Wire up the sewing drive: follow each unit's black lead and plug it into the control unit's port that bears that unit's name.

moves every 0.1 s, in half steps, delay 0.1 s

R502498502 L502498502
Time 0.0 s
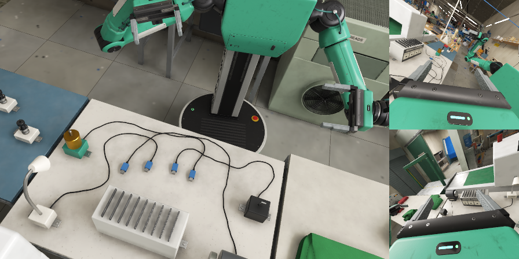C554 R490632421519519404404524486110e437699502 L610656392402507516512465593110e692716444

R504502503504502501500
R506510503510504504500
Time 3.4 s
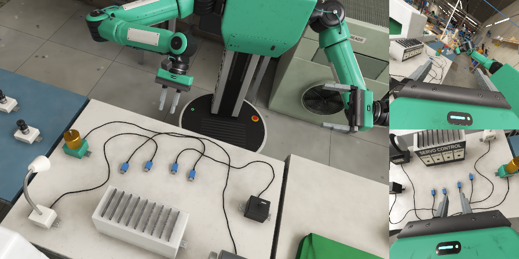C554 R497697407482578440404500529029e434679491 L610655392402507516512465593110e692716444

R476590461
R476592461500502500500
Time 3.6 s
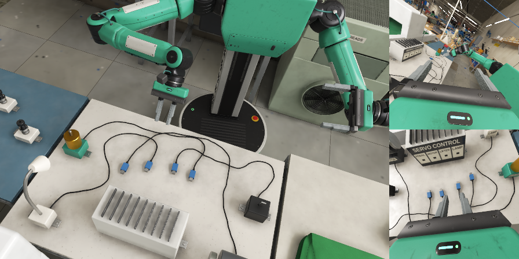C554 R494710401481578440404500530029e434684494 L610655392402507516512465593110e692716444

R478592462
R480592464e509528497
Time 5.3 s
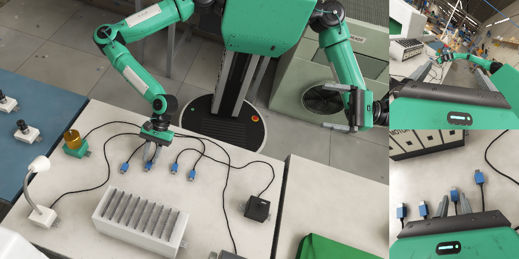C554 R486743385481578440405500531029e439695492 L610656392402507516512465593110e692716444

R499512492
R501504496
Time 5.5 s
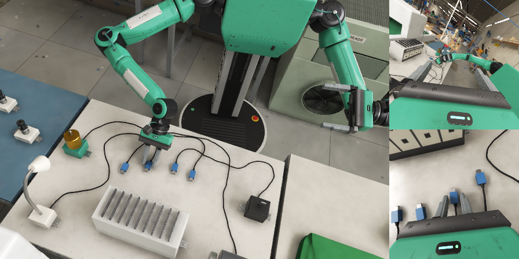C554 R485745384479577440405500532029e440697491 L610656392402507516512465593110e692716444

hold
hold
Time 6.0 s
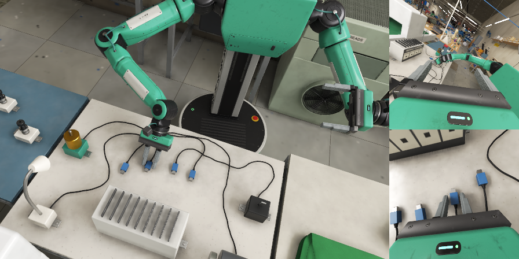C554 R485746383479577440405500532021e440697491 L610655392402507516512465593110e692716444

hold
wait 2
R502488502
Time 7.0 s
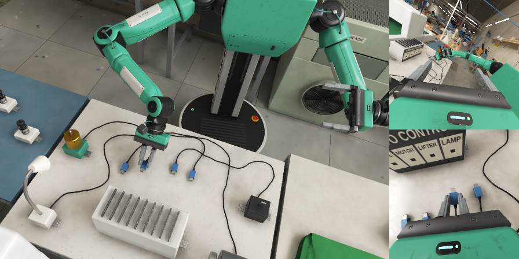C554 R481735376480577440405500532020e440694488 L610655392402507516512465593110e692716444

R454492425
R460502428
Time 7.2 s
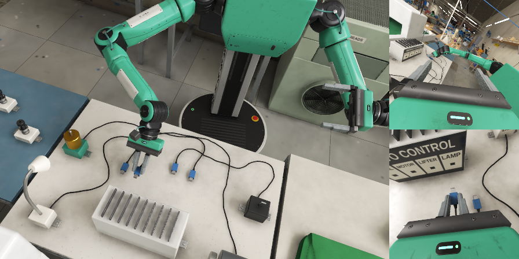C554 R475734366480578441405500531019e443693482 L610656392401507516512465593110e692716444

R470506440
R483506458
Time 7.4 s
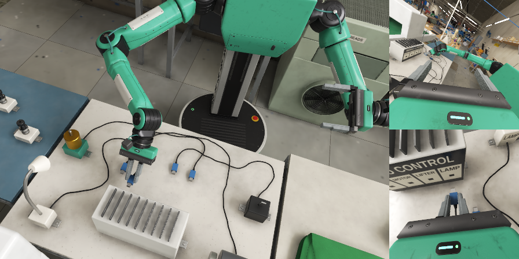C554 R472734361480578440405500531019e444693480 L610656392402507516512465593110e692716444

R492502474498498500500
R498498489
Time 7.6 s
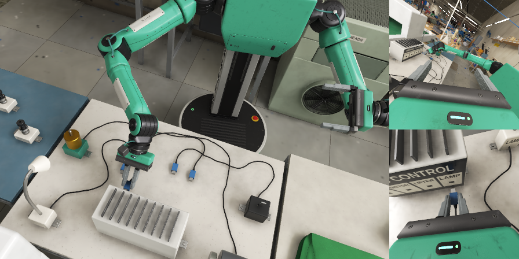C554 R470735357480578440405500531019e446693477 L610656392402507516512465593110e693716444

hold
hold
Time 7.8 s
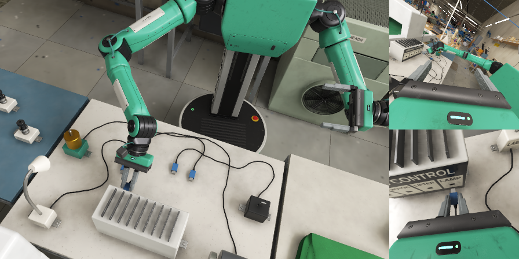C554 R470735356481577440405500530019e447694476 L610655392402507516512465593110e693716444

R499498496
R498498489500502500500
R498498487
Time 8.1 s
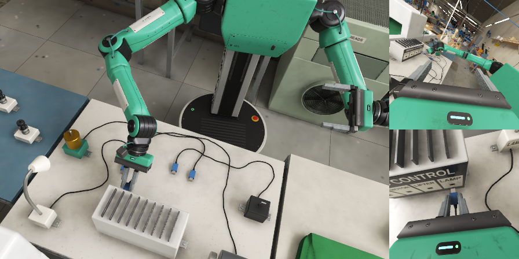C554 R470735355481577440405500530019e447694476 L610655392402507516512465593110e693716444

R498498489
R496498489
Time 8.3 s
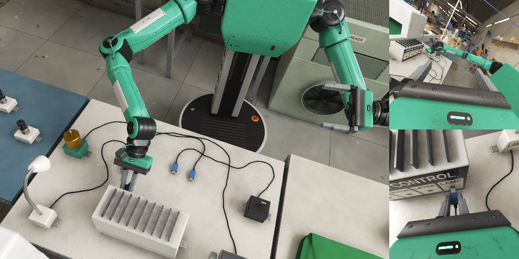C554 R470735354480578440405500531019e448694475 L610656392402507516512465593110e693716444

R496498489
R496496487
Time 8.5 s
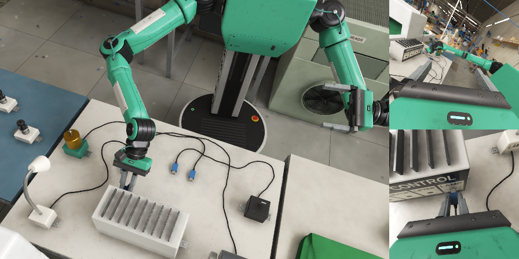C554 R469735353481578440405500531019e449694474 L610656392402507516512465593110e693716444

R494496485
R495496483
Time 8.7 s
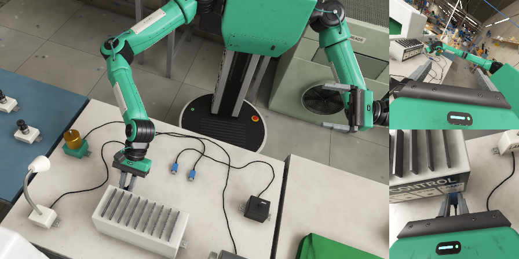C554 R469735351481578440405500531019e449694473 L610655392402507516512465593110e693716444

R493496481
R492496478
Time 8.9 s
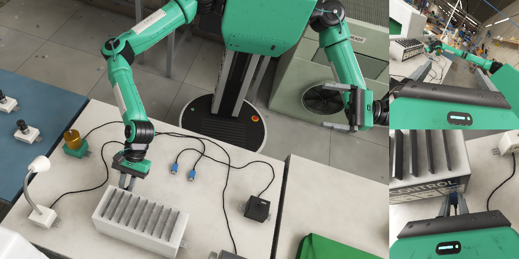C554 R468735350481578441405500531019e450694472 L610655392402507516512465593110e692716444

R492496478
hold
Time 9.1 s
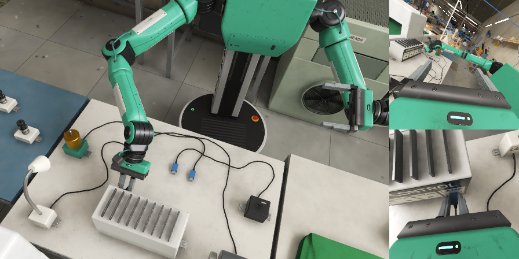C554 R468735350481579442405500531019e451693471 L611655392402507516512465593110e692716444

hold
R494498487
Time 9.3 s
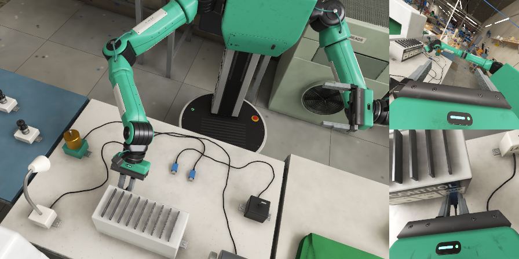C554 R468735350481580443405500531019e451693470 L611655393402507516512465593110e692716444

R497498495
R500498500
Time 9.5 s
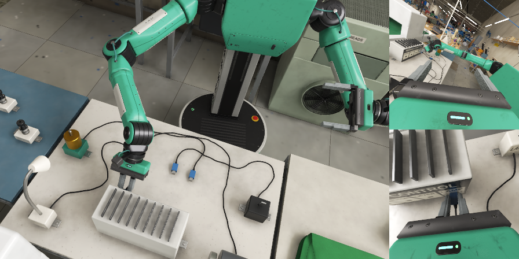C554 R468735350481580443405500531019e451693470 L611655392402507516512465593110e692716444

R501496504
R501496504496500501500
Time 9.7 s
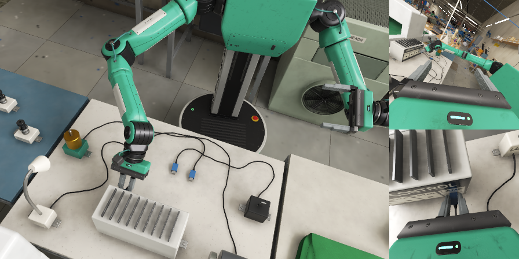C554 R468735350481579441405500531019e450694471 L610656392402507516512465593110e692716444

hold
hold
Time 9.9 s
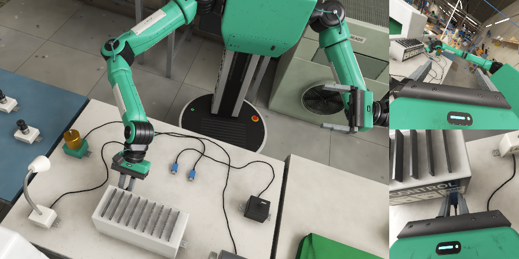C554 R468735350481578440405500531019e450694472 L610656391401507516512465593110e692716444

hold
R502496500500500500510
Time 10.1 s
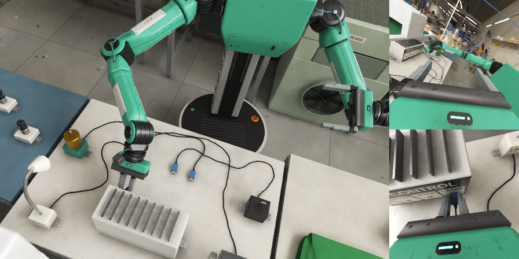C554 R468735350481578440405500531019e450694472 L610656392401507516512465593110e693716444

R502494500
R501486504
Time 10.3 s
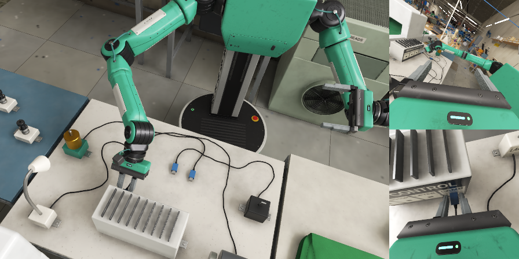C554 R468735350481578440405500531029e450694472 L610655392402507516512465593110e693716444

R502478513
R501466531
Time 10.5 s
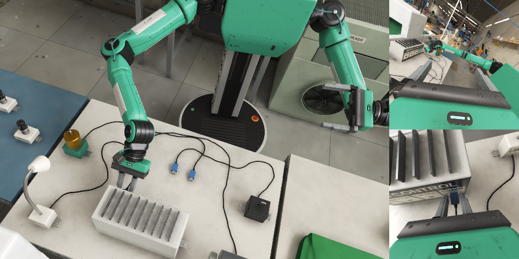C554 R468734350481578440405500531029e450693472 L610656392402507516512465593110e693716444

R501458551498500502500e468480533
R495468576
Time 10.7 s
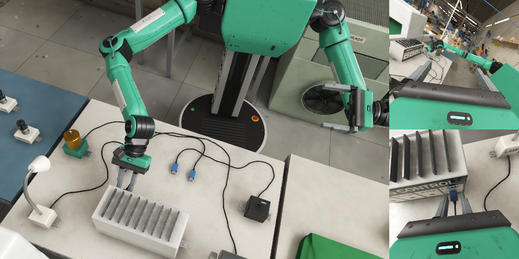C554 R469730354480578440405500531029e448692474 L610656392402507516512465593110e693716444

R490488594498498500500
R489506602
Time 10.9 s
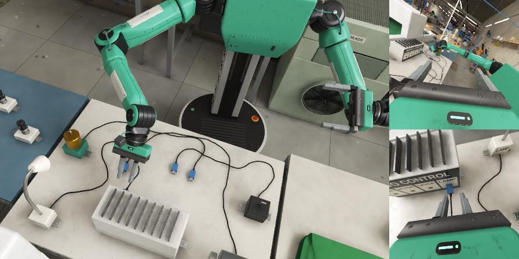C554 R468727363480577439405500531029e443690480 L610655392402507516512465593110e692716444

R489518602500498500500
R493530588500498500500
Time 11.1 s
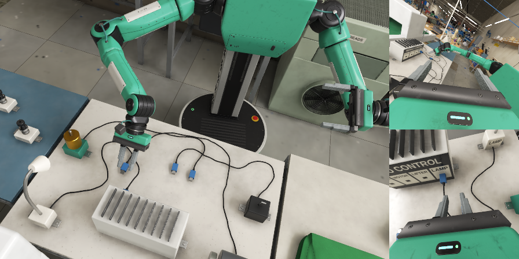C554 R467728373481576439405500530029e438689489 L610655392402507516512465593110e692716444

R496538572500498500500
R500534549500498500500
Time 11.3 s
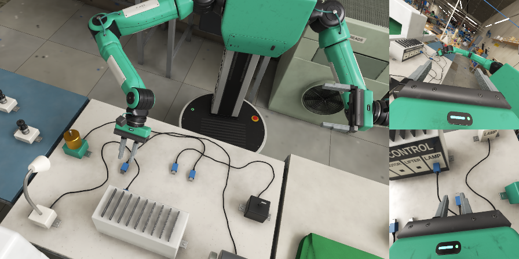C554 R466732382481576438404500530029e434687497 L610655392402507516512465593110e692716444

R502524527
R502512511
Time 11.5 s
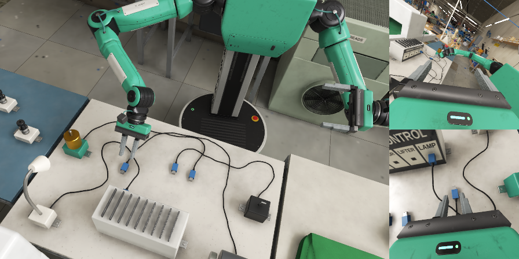C554 R466735386481576438404500529029e433687502 L610655392402507516512465593110e692716444

hold
hold
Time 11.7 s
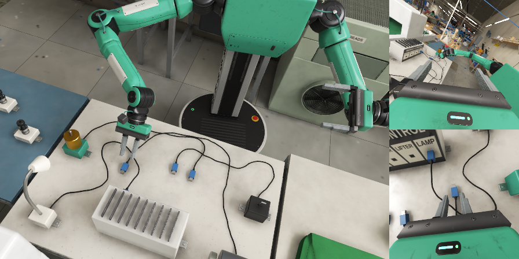C554 R466737387481576438404500529029e432687503 L610656392402507516512465593110e692716444

R502496502
hold
R500500498
R497508493
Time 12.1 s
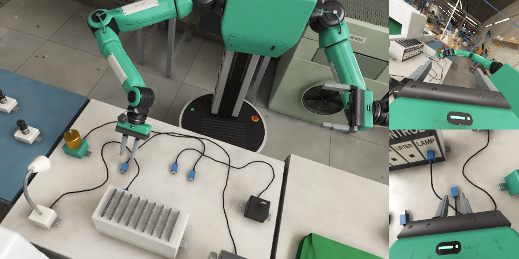C554 R466737387481576438404500529029e432687503 L610655392402507516512465593110e692716444

R496518487
R495524481
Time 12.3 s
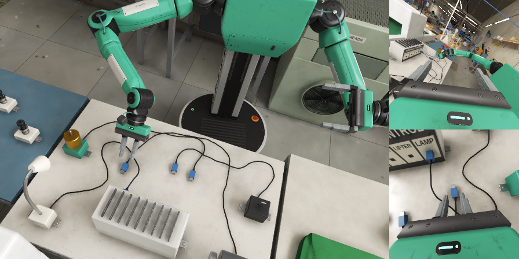C554 R465738386481576438404500529029e433688503 L610655392402507516512465593110e692716444

R495528479498500500500e509510481
R495530481
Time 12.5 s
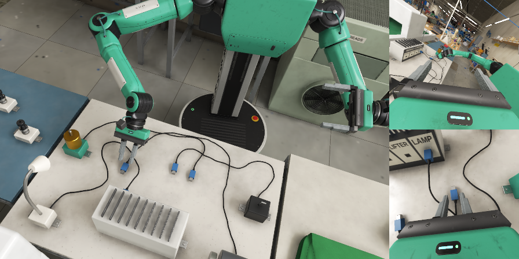C554 R465741383481576438404500529029e433689501 L610655392402507516512465593110e692716444

R498522487
R499514494
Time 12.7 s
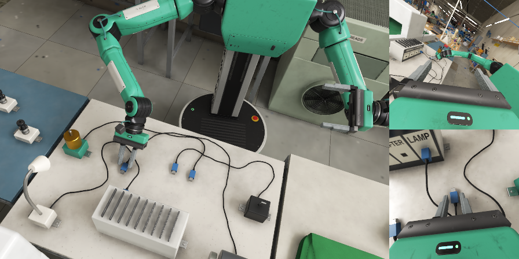C554 R464745381482576438404501529029e434690499 L610655392402507516512465593110e692716444

hold
hold
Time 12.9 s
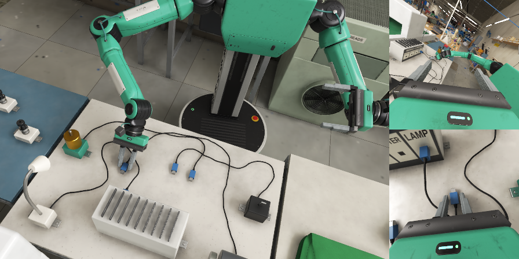C554 R464746380481576438404500529029e435691499 L610656392402507516512465593110e692716444

R502498502500500500471
hold
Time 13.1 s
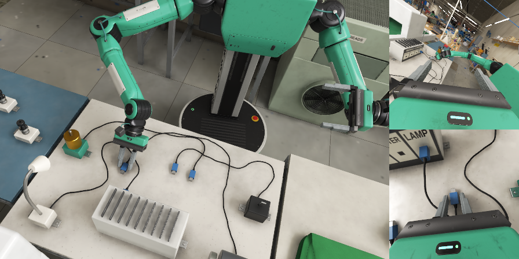C554 R464746380482576438404500529029e435691499 L610655392402507516512465593110e692716444

hold
hold
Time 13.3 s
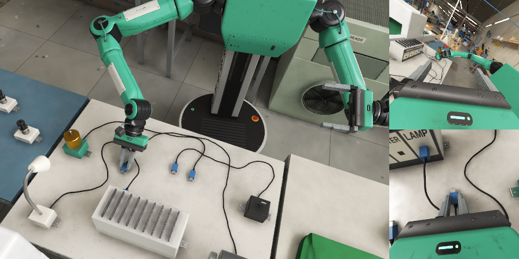C554 R464746380482576438404500529019e435691499 L610655392402507516512465593110e692716444

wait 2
R502486498
R505470497
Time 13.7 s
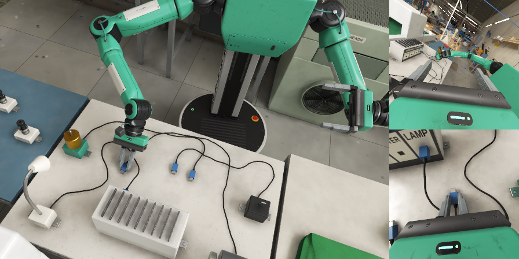C554 R464745380482576438404500529019e435691499 L610656392402507516512465593110e692716444

R517448487
R533436475
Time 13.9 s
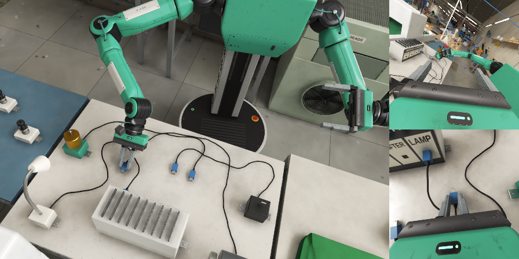C554 R465741379482576438404501529019e435690497 L610655392402507516512465593110e692716444

R556438457
R573452443
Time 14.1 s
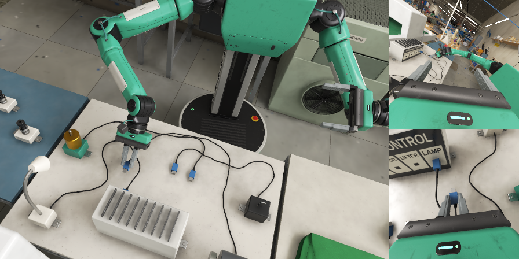C554 R469735376482576438404501529019e436690495 L610655392402507516512465593110e692716444

R584468437
R588480436498502502500
